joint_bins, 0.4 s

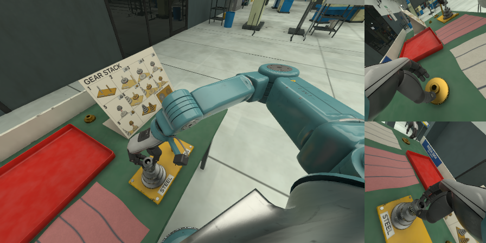R joints 89 40 -86 135 -120 63 -141, 373 -35 140, 1 0 -100, 50 86 1, 22, tips 15 27 124, 25 66 125, 5 62 124. L joints 96 89 -118 46 150 -82 -98, 308 643 69, -13 -13 -98, -71 70 0, 41, tips 15 -19 124, 24 -75 126, 6 -75 125. Torso joints 268. Base. Camera 154 -38 522, 60 -32 -73, -48 -88 0

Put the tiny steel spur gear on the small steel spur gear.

125 128 126 127 124 127 128 19 128 128 128 128 128 128 128 128 128 128 128 128 128 128 128 128 110 128 128 128 128 128 128 128 128 128 128 128 128 128
